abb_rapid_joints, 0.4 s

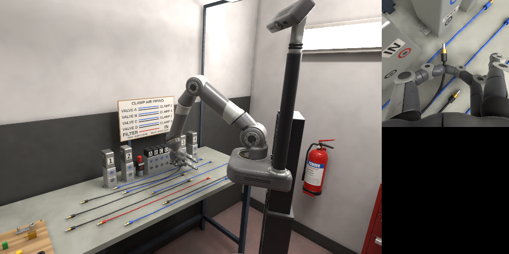R joints 5 48 -9 111 -66 33 -159, 536 -252 34, -1 -51 -86, -98 -17 12, 0, tips 0 -13 158, 30 107 171, 0 7 162, -30 109 170. Torso joints 882. Base. Camera 46 1106 720, 29 -92 -27, -95 -30 2
MoveAbsJ [5.4,47.5,-8.9,111.1,-65.8,33.0,-158.5], vmax, fine, tool0;
g_MoveTo 0.0;
Set_thumb [0.0,-13.3,158.0];
Set_index [30.3,107.2,170.8];
Set_middle [0.0,6.7,161.7];
Set_ring [-30.3,108.9,169.6];
Set_torso [881.6];
Set_base [0.0,0.0,0.0];

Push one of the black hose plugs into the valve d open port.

MoveAbsJ [6.2,44.9,-8.0,111.7,-64.9,34.9,-161.7], vmax, fine, tool0;
Set_thumb [0.0,1.6,148.2];
Set_index [30.3,102.2,173.8];
Set_middle [0.0,-18.3,142.9];
Set_ring [-30.3,105.2,171.1];
